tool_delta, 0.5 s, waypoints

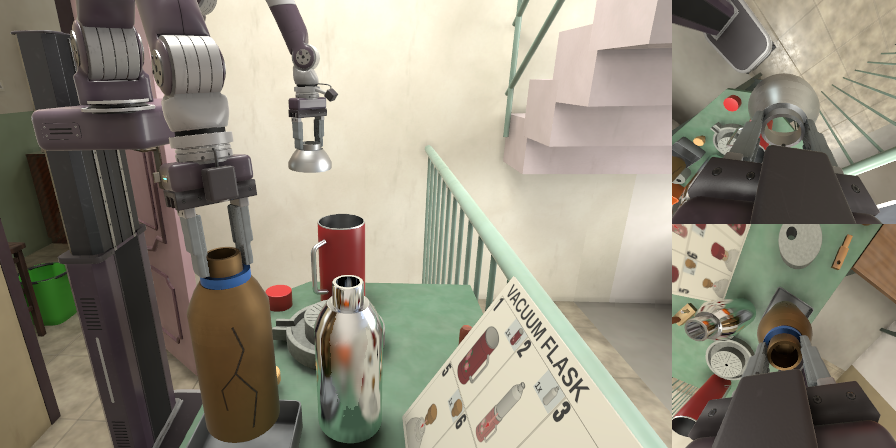R -144 208 470, 8 99 -10, -80 1 -59, 46. L -80 172 1174, -1 100 1, 79 0 62, 57. Base. Camera 539, -1 33 94, 100 2 0

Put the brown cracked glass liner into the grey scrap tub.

R494505526500500502494 L500500500500500500490
